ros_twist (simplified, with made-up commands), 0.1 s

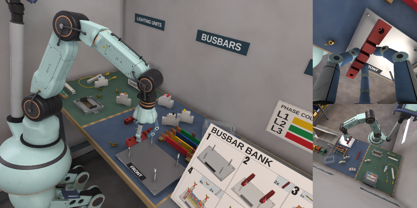R 226 -369 105, -1 7 -100, 1 -100 -7, 32, tips 0 -20 150, 23 13 146, -23 13 147. Base. Camera -229 -891 654, 61 62 -50, 74 -66 9

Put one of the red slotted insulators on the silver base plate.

twist: {linear: {x: -0.002, y: 0.001, z: -0.013}, angular: {x: 0.00, y: 0.00, z: 0.00}}
gripper: {position: 0.018}
thumb: {thumb_x: 0.000, thumb_y: 0.000, thumb_z: 0.000}
index: {index_x: 0.000, index_y: 0.000, index_z: 0.000}
middle: {middle_x: 0.000, middle_y: 0.000, middle_z: 0.000}
cmd_vel: {linear: {x: 0.000, y: 0.000}, angular: {z: 0.00}}
